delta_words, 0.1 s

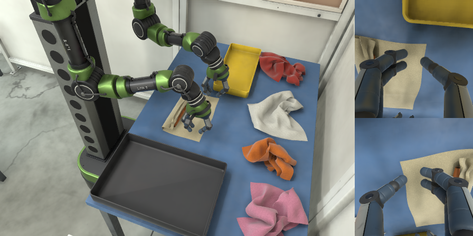R 71 845 680, -3 100 2, -90 -4 44, 22, tips 0 -20 145, 12 19 147, -12 19 146. L 156 845 878, -3 100 1, 93 3 -37, 22, tips 0 20 145, 12 -19 147, -12 -19 146. Base. Camera 892, 0 75 66, 100 0 0

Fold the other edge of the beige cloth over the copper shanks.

R down 5 away 1 close 7t500505499i500496499m500496499 L down 5 close 7t500495498i500504499m500504499 B500500500
